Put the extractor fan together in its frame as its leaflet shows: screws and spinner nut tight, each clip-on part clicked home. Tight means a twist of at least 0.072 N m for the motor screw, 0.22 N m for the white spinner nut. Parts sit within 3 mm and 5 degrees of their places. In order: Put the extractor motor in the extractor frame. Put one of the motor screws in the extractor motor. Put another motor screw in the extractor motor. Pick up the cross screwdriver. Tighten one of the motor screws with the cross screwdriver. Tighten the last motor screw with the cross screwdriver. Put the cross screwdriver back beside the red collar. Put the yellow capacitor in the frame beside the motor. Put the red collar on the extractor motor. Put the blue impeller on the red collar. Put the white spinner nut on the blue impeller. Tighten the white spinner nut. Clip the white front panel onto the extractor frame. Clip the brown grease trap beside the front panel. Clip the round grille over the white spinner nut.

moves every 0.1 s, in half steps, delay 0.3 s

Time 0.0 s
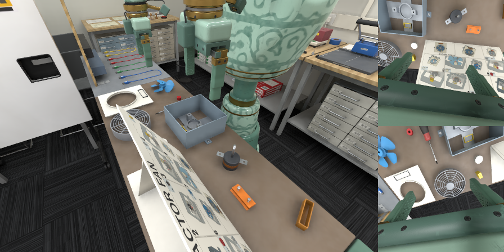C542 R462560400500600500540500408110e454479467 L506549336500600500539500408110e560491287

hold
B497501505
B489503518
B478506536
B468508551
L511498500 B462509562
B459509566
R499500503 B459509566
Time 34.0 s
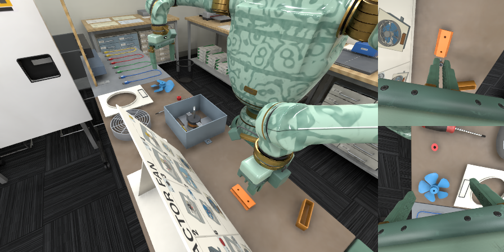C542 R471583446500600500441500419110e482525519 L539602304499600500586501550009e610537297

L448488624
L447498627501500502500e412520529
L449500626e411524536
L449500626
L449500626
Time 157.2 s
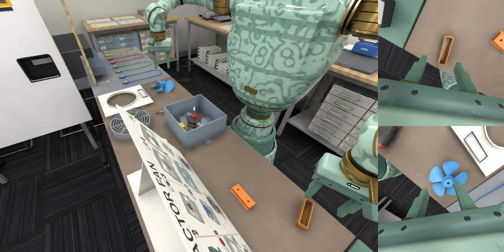C542 R466593460501600499400501499052e492524527 L577604294500600501423500563056e643522299

R499518503
hold
hold
hold
hold
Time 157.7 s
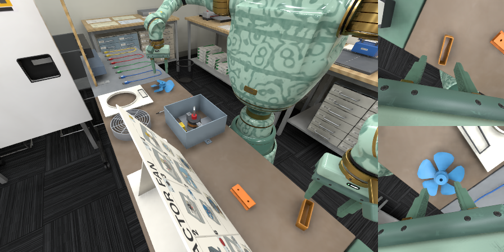C542 R463602466500600499400500499052e494524528 L577604294500600501423500563056e643522299

R502526506
R502552510
R501566508
R500564504
R501552502
R500536500
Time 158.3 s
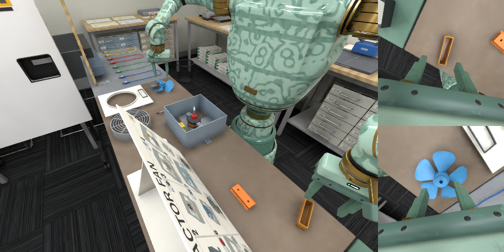C542 R463609467500600500400500500052e493525527 L577604294500600501423500563056e643522299

R501518502
hold
R501500502500500500500
hold
R500498500500500500460
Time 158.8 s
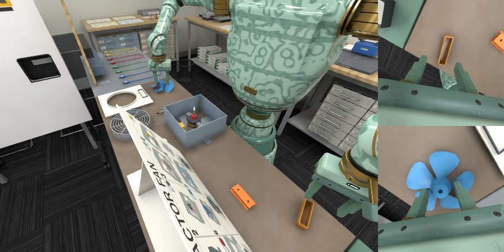C542 R463620467500600499400500499052e488526524 L577604294500600501423500563056e643522299

R502498499500500500460
R502498499500500500460
hold
R500496500
R500474500
R500444500
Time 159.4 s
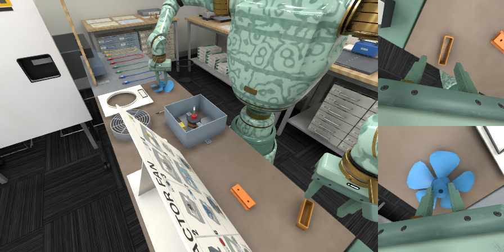C542 R464620467500600499400500499029e488526524 L577604294500600501423500563056e643522299

R500414500e532492526
R503398497e534496525
R512390480499498498500e520498512
R522398457499494498500e493500494
R536430428502492499500
